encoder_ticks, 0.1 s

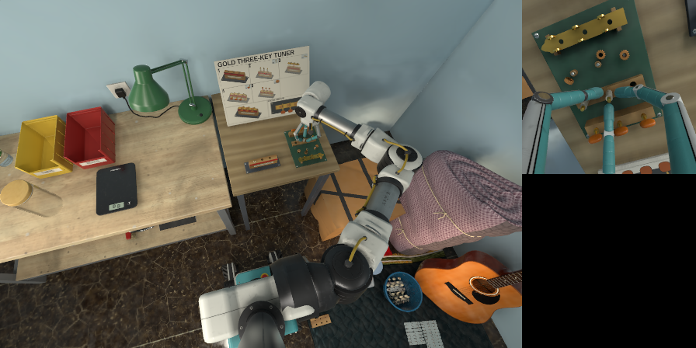R joints 75 54 -83 90 81 -84 -4, 611 -373 35, 0 0 -100, 76 65 0, 19, tips 0 -16 200, 14 8 199, -14 8 199. Torso joints 428. Base. Camera 42 -25 1050, 40 -10 -91, -24 -97 0
2900,2666,1098,3075,2965,1094,2001,19,0,-16,200,14,8,199,-14,8,199,428,0,0,2048

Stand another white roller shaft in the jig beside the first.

2900,2666,1098,3076,2965,1094,2001,10,0,-11,200,10,6,199,-10,5,199,428,0,0,2048
